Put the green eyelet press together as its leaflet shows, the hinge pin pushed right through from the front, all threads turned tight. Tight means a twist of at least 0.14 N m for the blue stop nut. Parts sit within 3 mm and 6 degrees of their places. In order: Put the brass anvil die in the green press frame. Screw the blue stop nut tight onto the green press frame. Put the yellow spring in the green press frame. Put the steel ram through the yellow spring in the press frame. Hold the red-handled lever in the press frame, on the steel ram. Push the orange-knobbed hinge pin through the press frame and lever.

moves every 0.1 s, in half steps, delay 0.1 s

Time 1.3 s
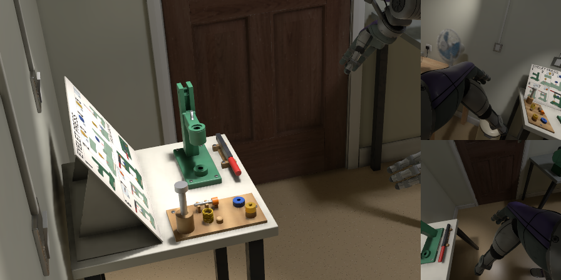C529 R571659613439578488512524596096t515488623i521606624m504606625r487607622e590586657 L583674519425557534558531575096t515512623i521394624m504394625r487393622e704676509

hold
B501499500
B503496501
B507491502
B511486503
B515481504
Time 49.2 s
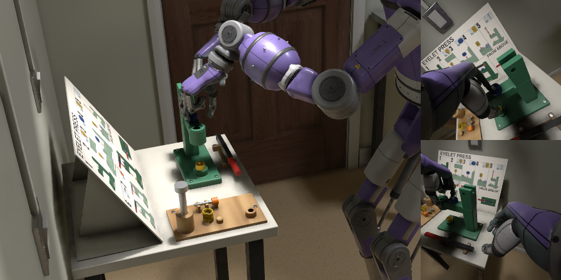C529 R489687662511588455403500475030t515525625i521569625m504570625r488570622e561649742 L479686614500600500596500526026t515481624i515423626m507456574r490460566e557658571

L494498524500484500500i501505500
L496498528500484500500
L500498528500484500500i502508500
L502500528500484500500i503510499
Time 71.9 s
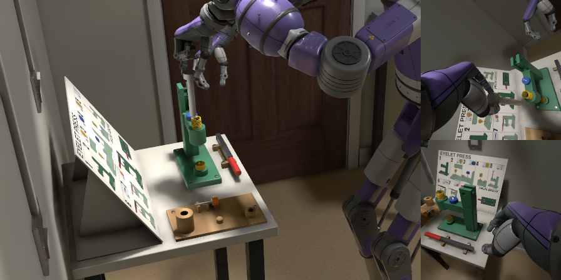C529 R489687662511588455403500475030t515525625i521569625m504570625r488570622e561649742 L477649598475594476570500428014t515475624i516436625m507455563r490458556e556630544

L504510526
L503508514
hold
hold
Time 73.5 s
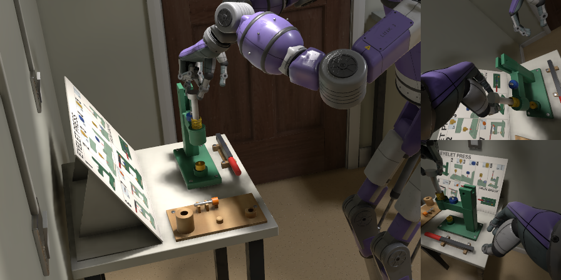C529 R489687662511588455403500475030t515525625i521569625m504570625r488570622e561649742 L478667604476594475570499429014t516474624i515435626m507455563r490457556e557639548

L502552500
L500540500
L500530500
L500516500
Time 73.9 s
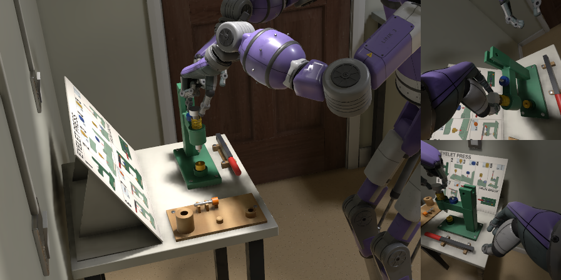C529 R489687662511588455403500475030t515525625i521569625m504570625r488570622e561649742 L478677604476594475570499429014t516474624i515435626m507455563r490457556e559644549

L502508502
L500502500
hold
L500498500t500483495i503518494
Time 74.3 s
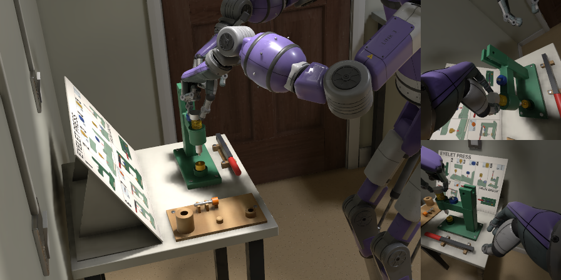C529 R489687662511588455403500475030t515525625i521569625m504570625r488570622e561649742 L478679604476594475570499428014t516474624i515435626m507455563r490457556e560645549

hold
R500502498 L500500500t500487497i502513496
R503504486 L500498500t500496499i501505499
R506510468502498500500 Lt500501500i500499500e496492496
R508520442506496502500 Lt500501500i500499500
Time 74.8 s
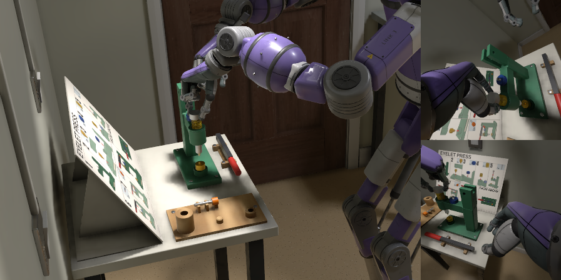C529 R489687661512588455403500475030t515525625i521569625m504570625r488570622e561650742 L478679604476594475570499429015t516475624i515435626m507455563r490457556e560645549

R511528423508496503500 Lt500502500i500498500
R514532407510496503500 Lt500502500i500498500
R515534399510496503500 Lt500506500i500493500m500500502r500501501
R515536401508496503500 L500494498t500506500i500491500m500501506r500501505
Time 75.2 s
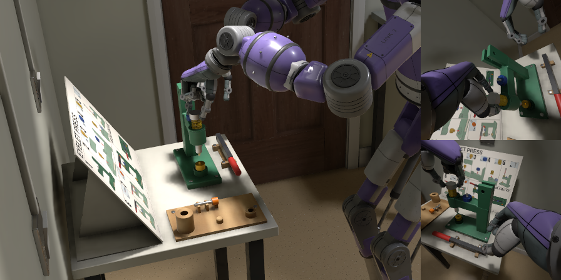C529 R491692648512590459404500473030t515525625i521569625m504570625r488570622e556660730 L478679604476594475570499429018t516477624i515433626m507455563r490457556e559644548

R514538411508496503500 L502488494t499504500i500493500m500502507r500503507
R511544433506496502500 L513478483t499501500m500501507r500502507
R509552453504498502500 L526468468500502500500m499500505r500501505
R508556472 L545458455500506500500m499499504r500500503
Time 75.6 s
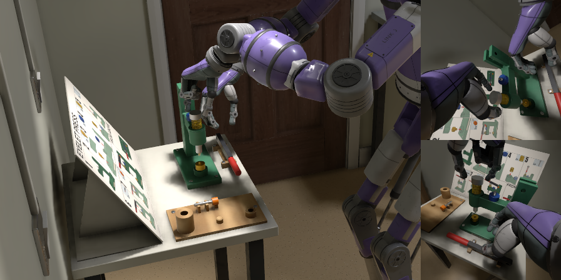C529 R494700628511593465405500470030t515525625i521569625m504570625r488570622e553669714 L478677603476594475570499428027t516482624i515424626m507457569r490459561e560643547

R505554486 L560452446500508500500i500501499r500500502
R502542494 L570448445500512500500
R500528496 L576444449500514500500
R500514498 L578440451500516500500
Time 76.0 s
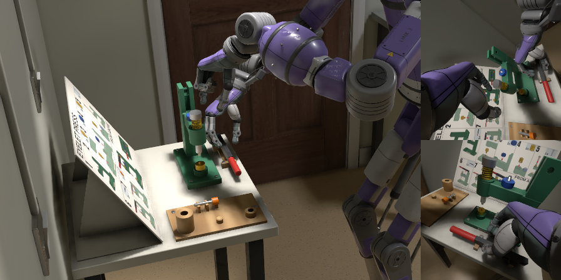C529 R495712623511593466405500469030t515525625i521569625m504570625r488570622e556673709 L490667592474594477566500424026t515482624i515425625m506456574r490460566e569639534

L580440451500516500500
L578442449500516500500
L574444451500516498500
L561460456500516498500
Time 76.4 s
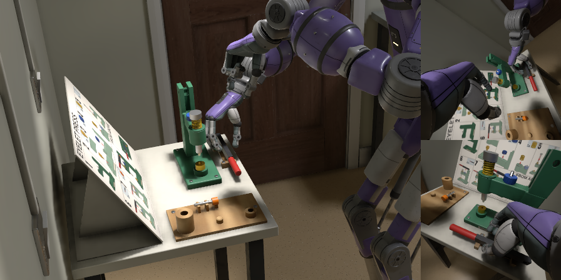C529 R495714623511593466405500469030t515525625i521569625m504570625r488570622e556673709 L505656583471593479558500418026t515482624i515425625m506456574r490460566e584632522

L541486463500516500500
L506528472500514500500
L477564482500512500500
L457588489500514500500
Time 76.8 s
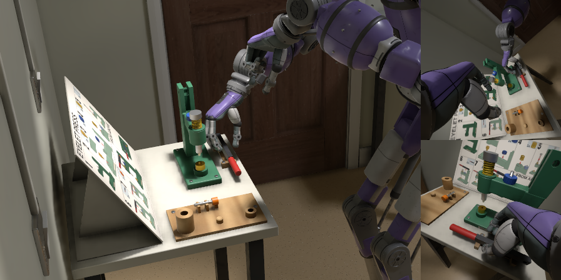C529 R495714623511593466405500469030t515525625i521569625m504570625r488570622e556673709 L515651573468593483547500412026t515482624i515425625m506456574r490460566e595627516

L451594491500514500500e481534517
L450594493500512500500
L450594493500512502500
L450596493500512502500
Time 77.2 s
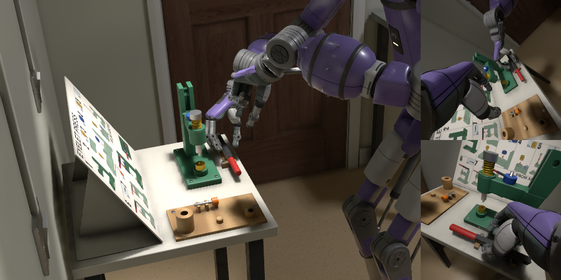C529 R495714623511593466405500469030t515525625i521569625m504570625r488570622e556673709 L507668571467593486539500408026t515482624i515425625m506456574r490460566e592635520

L450596493498512502500
L452596493498512502500
L454590493500512502500
L462588493500510500500
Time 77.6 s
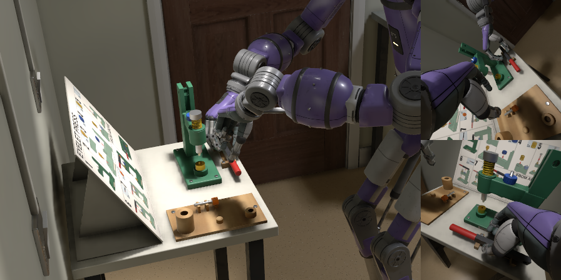C529 R495714623511593466405500470030t515525625i521569625m504570625r488570622e556673709 L495690570465593489529500404026t515482624i515425625m506456574r490460566e585644527

L472578496
L482566497500502502500
L490558497
L494542498
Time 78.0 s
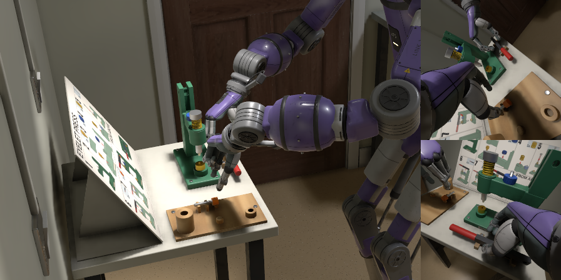C529 R495714623511593466405500469030t515525625i521569625m504570625r488570622e556673709 L488708569464593491525500403026t515482624i515425625m506456574r490460566e580651535

L496526498
L498514500
hold
hold
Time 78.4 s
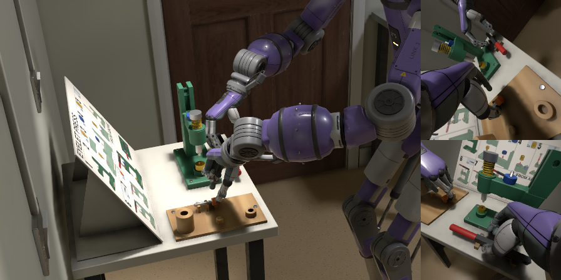C529 R495714623511593466405500469030t515525625i521569625m504570625r488570622e556673709 L487714568464593491525500403026t515482624i515425625m506456574r490460566e579654537

hold
R500506500t500506500i500496500m500495500r500495500 L500506498t500495500i500504500
R500514500 L500512498
R500520500t500506500i500496500m500495500r500495500 L500520500t500495500
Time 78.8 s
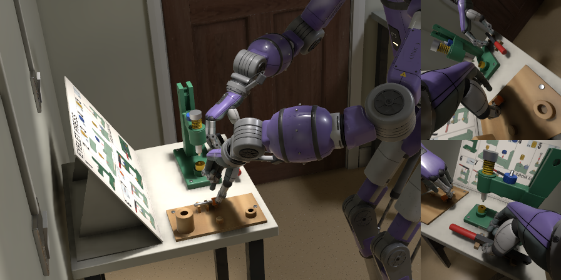C529 R495715623511593466405500470025t515527625i521568625m504568626r488568622e557673709 L488715568464593491525500403024t515480624i515426625m506456574r490460566e579654538

R500522500t500505500i500496500m500495500r500495500 L498522500498500500500t500496500i500504500
R500520500t500505500i500496500m500495500r500495500 L500520500t500496500
R500512500t500505500i500496500m500495500r500495500 L500512500t500496500i500504500
Rt500505500i500495500m500494500r500495500 Lt500496500i500504500
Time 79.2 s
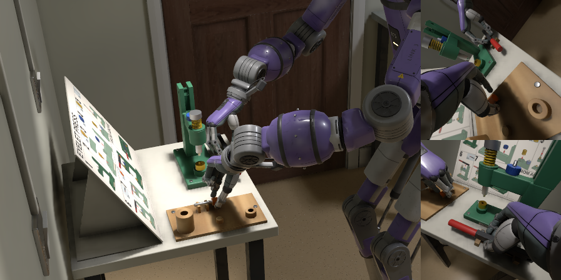C529 R495719623511593466405500469013t515533625i521563625m504561626r488562622e558674708 L487719568464593490525499403017t515475624i515430625m506456574r490460566e578655539

Rt500501500i500495500m500494500r500495500 L500502500t500496500
Ri500495500m500499499r500495500 Lt500496500i500504500
Rt500505498i500499499m500498498r500495500 Lt500496500i500504500
Rt501513496i500497498m500498498 Lt500496500
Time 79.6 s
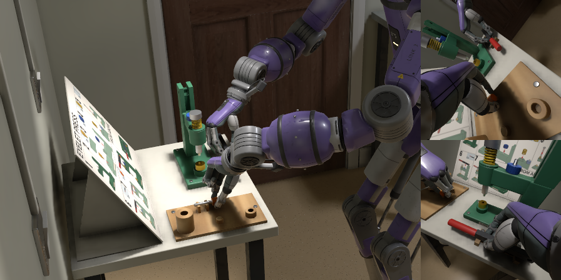C529 R495719623511593466405500469010t515533625i521558626m504558626r488556622e558674708 L487720568464593490525499403010t515470624i516434625m506456574r490460566e578656540

Rt501520493i500494497m500495498r500497499 Lt500496500i500504500
Rt501520493i499492497r500496498 Lt500495500i500504500
Ri499491497m500494498 L500498500t499500500i500504500
R500494500t501518494 L500494500t500496499i500503499
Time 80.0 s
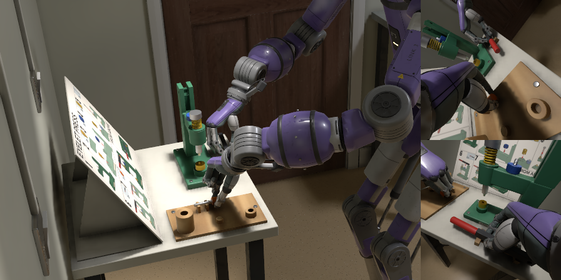C529 R495720623511593466405500469007t516536624i521559625m504557625r487555622e558674708 L487720568464593490525499403006t515467625i516437626m506456574r490460566e578656540

R500484500500500498500r501497499 L500484500t500490497i501509497m500500498r500500498
R498462498500500496500t500517494i500490497 L506466500500496500500t502482494i502514495m500500497r500500497e507482478
R496438494500500494500e472482504 L514448503500490500500t502482493i503515494
R495412492501500492500 L524430506500484500500t502482494i503516495m500500497r500500497
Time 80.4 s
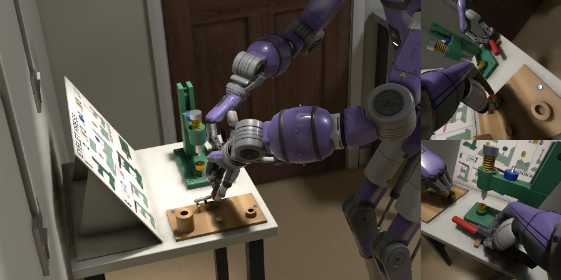C529 R495716623512593466405501469006t516537625i520560625m503557625r487554622e557674708 L488716568464593490526499403004t515467624i516439625m506456572r490460564e579654537

R493396489501500488500 L533416510500478500500m500500497r500500497
R491388489501498486500 L541404513500474500500i502517494m500500497
R493390487501498484500 L543402513502472498500m500500497r500500497
R489390485501500484500 L543406511502472500500
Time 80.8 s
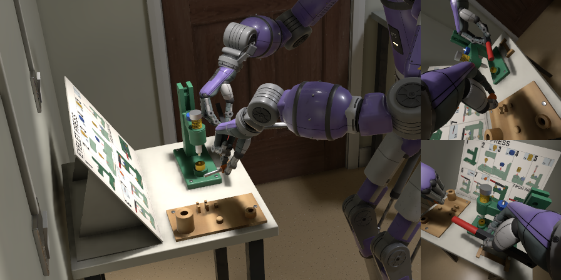C529 R494693620521592467405510469006t516537625i521560625m503557625r488554622e547668707 L496696570466592483542499409003t515465624i517438626m506456568r490460561e586647528

R483394479501500484500 L541414511500476500500m500500497r500499497
R470404470503498482500 L539432511500484498500
R457414459503498480500 L533446510502490498500t503483494m500500497r500499498
R445434454501500480500 L526466508
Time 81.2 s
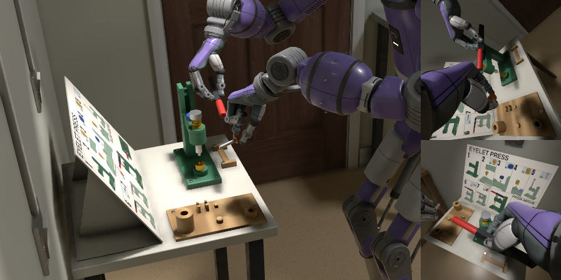C529 R491674616531590468407521469006t516537625i521560625m503557625r488554622e534660697 L503681572469592479555499416003t515465624i517439625m506456566r490459558e592641522

R441456458501500482500 L516480505
R448482472501500488500t498517493 L508492503500500500500m500499499r500499499
R457500483500500494500
R472508494
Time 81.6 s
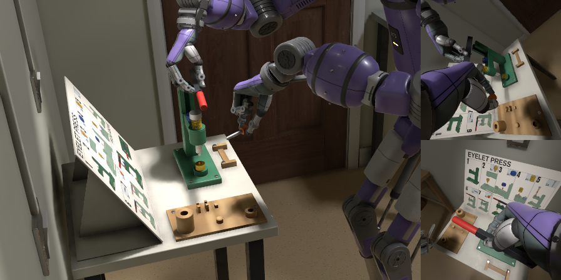C529 R479664608543585470411534469006t516537624i521560625m503557625r488554622e524648683 L507676573469593478557500418004t515466624i517439625m506455563r490458556e594639521

R484506497
hold
hold
hold
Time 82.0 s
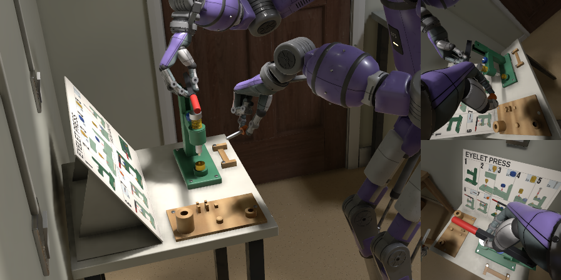C529 R476665607543585469411534469006t516537624i521560625m503557625r488554622e523646681 L507676573469593479556500417004t515466624i517439625m506455563r490458556e594639521

hold
R500504502492490505500
R500508502485482509500
R500508502490486505500t498516494
R500506502
